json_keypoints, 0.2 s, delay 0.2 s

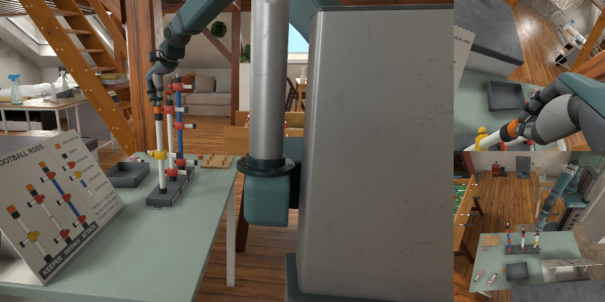R 494 537 348, 0 0 -100, 64 77 0, 3, tips 15 38 125, 21 56 126, 4 56 125. Base. Camera -554 165 504, 95 13 -28, 13 -99 0
{"arm": {"points": [493.3, 536.7, 468.0, 486.4, 528.1, 347.9, 501.2, 545.6, 348.0], "thumb": [15.2, 37.7, 124.5], "index": [20.9, 55.8, 125.6], "middle": [4.2, 55.5, 124.8]}, "base": [0.0, 0.0, 0.000]}

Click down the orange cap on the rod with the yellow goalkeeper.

{"arm": {"points": [492.9, 536.2, 454.3, 485.9, 527.3, 334.4, 500.3, 544.6, 334.3], "thumb": [15.5, 38.6, 124.0], "index": [20.9, 55.8, 125.3], "middle": [4.1, 56.2, 125.7]}, "base": [0.0, 0.0, 0.001]}
